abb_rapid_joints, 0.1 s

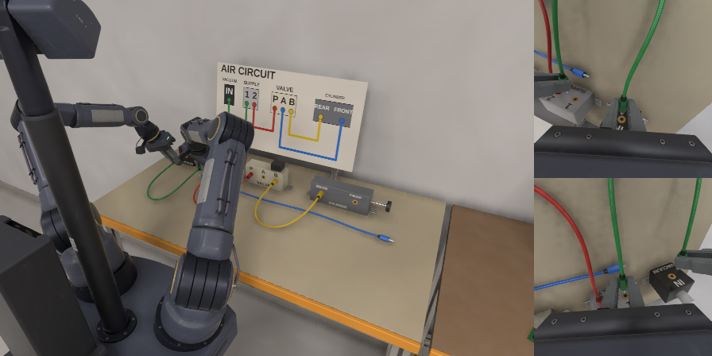R joints -30 61 18 67 -48 44 72, 571 191 59, 40 28 -87, 4 94 33, 14. L joints 51 37 51 88 -35 46 10, 570 316 57, 39 -29 -87, -4 94 -34, 14. Torso joints 502. Base. Camera -334 -563 728, 75 40 -53, 47 -89 -1
T_ROB_R: MoveAbsJ [-29.6,60.9,18.4,67.5,-48.1,44.0,71.5], vmax, fine, tool0;
T_ROB_R: g_MoveTo 14.4;
T_ROB_L: MoveAbsJ [50.8,37.4,50.6,88.3,-35.0,45.8,9.9], vmax, fine, tool0;
T_ROB_L: g_MoveTo 14.4;
Set_torso [502.3];
Set_base [0.0,0.0,0.0];

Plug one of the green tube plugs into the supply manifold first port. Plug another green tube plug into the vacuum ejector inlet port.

T_ROB_R: MoveAbsJ [-28.1,63.1,19.5,64.9,-47.8,43.1,67.8], vmax, fine, tool0;
T_ROB_R: g_MoveTo 0.4;
T_ROB_L: MoveAbsJ [49.6,40.4,50.4,85.1,-35.4,47.2,7.4], vmax, fine, tool0;
T_ROB_L: g_MoveTo 0.4;
